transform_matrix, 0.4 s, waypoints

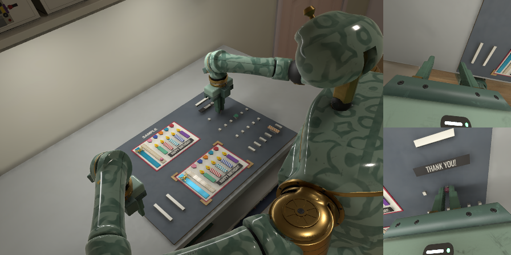R 541 -326 31, 0 0 -100, -27 -96 0, 11. L 494 270 109, 0 0 -100, -26 -96 0, 60. Base. Camera 35 591 893, 43 -60 -67, -85 -51 -8
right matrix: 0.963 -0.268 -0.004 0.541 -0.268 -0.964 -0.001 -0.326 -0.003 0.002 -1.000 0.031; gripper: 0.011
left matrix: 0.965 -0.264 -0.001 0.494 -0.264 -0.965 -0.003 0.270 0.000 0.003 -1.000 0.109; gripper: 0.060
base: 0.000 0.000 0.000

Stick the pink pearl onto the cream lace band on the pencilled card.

right matrix: 0.963 -0.268 -0.004 0.529 -0.268 -0.963 -0.002 -0.299 -0.004 0.003 -1.000 0.052; gripper: 0.000
